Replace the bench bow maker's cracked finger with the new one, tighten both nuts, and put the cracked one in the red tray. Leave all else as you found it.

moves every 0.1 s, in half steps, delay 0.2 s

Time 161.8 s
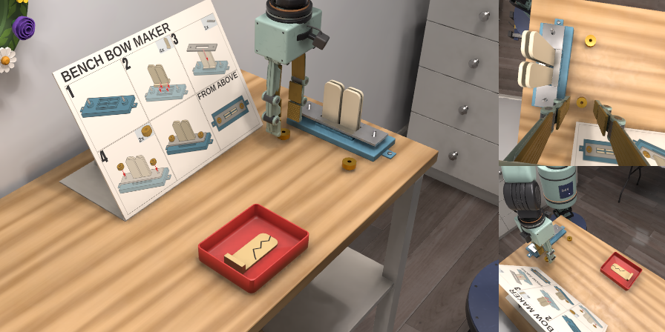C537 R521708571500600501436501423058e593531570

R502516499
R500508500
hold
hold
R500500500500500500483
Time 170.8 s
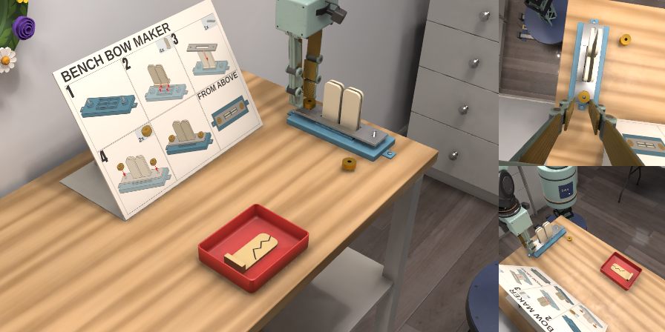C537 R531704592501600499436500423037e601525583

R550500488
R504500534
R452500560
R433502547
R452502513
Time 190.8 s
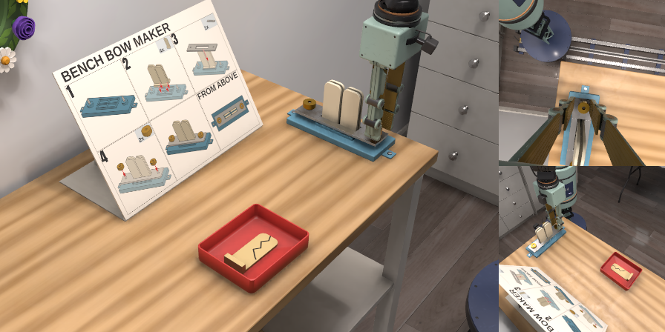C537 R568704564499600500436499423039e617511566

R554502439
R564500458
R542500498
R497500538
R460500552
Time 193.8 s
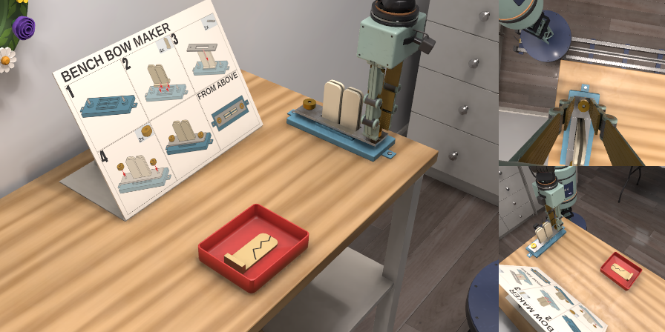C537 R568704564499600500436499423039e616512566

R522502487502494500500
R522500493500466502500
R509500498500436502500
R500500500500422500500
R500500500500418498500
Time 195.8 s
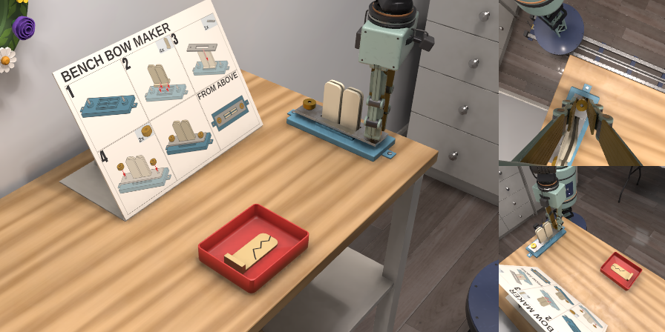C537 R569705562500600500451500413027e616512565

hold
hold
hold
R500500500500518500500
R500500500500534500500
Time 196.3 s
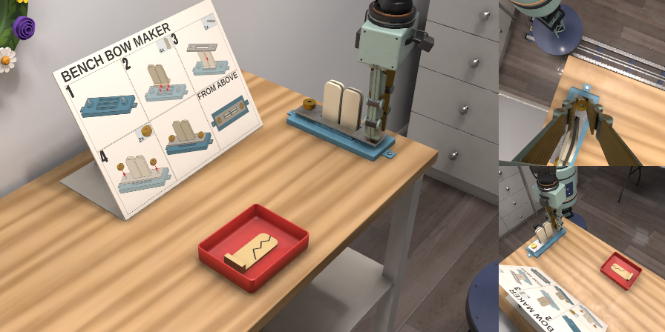C537 R568705562500600500454500411027e616512565

R500500500500530500500
hold
hold
hold
R500500500500504500516
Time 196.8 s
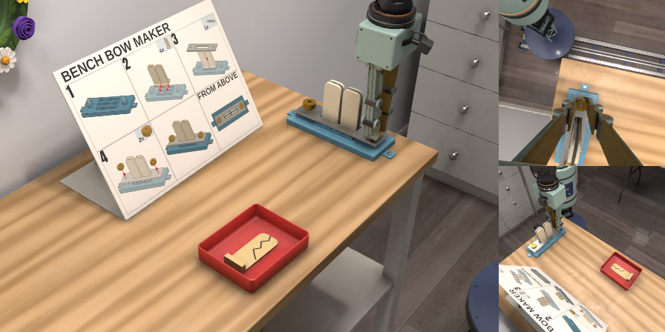C537 R569705562500600500441500419027e616512565

hold
hold
hold
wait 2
R500486500
R502464500
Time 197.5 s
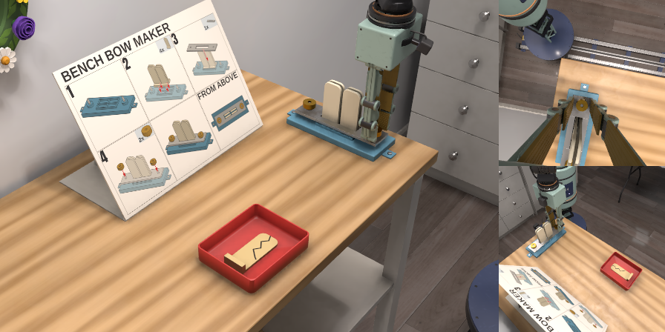C537 R569705562500600500440500420044e616512565

R505436497
R508416492
R511404488
R513402489
R513414489
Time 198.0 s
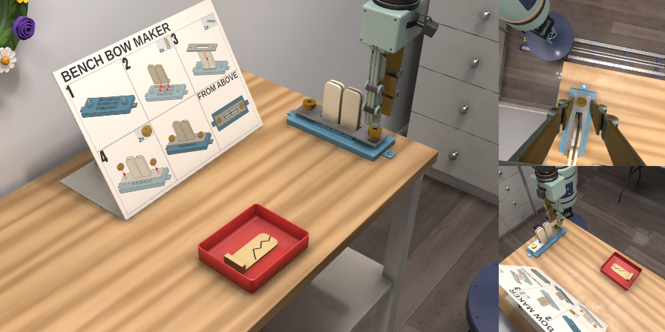C537 R569693562499600500440500420044e627505565

R511432490
R506458493
R502482499
hold
hold
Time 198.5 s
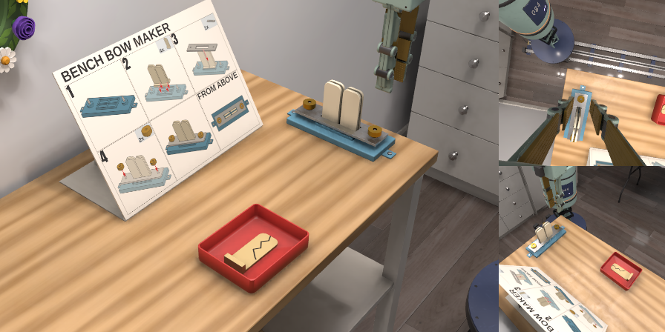C537 R572672559499600501440500420044e646495565

hold
hold
hold
hold
hold
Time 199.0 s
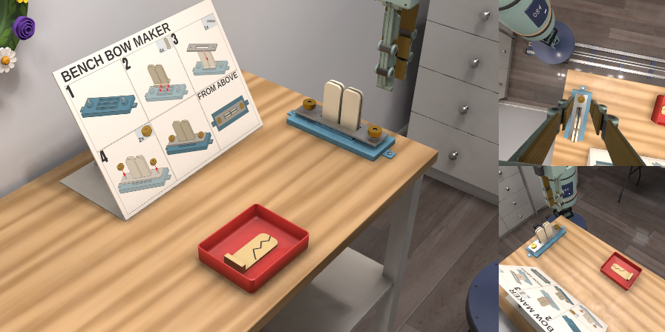C537 R572672559500600500440500420044e646495565

hold
hold
hold
hold
hold
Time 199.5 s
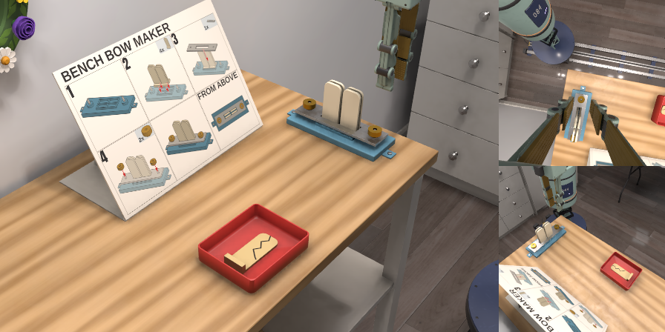C537 R572672559500600500440500420044e646495565

done
